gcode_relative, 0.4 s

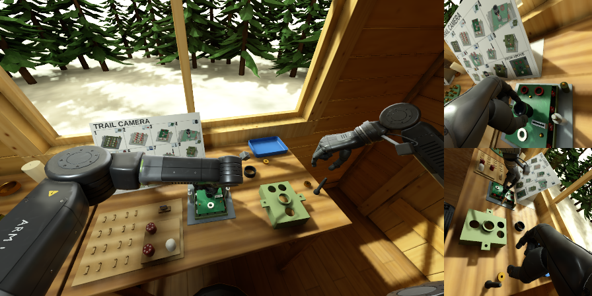R 375 -450 173, 0 1 -100, 49 87 1, 23, tips 15 20 125, 15 73 126, 6 44 74, -10 40 66, -21 39 59. L 439 -51 68, 0 0 -100, -82 -57 0, 16, tips 15 -24 124, 15 -65 125, 6 -45 62, -10 -43 56, -22 -41 51. Base. Camera 95 -22 565, 74 -17 -65, -22 -98 1

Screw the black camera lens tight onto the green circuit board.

T2 G91 G1 X0.0 Y-1.8 Z-0.7 A-0.2 B0.1 C-46.9 S1.0
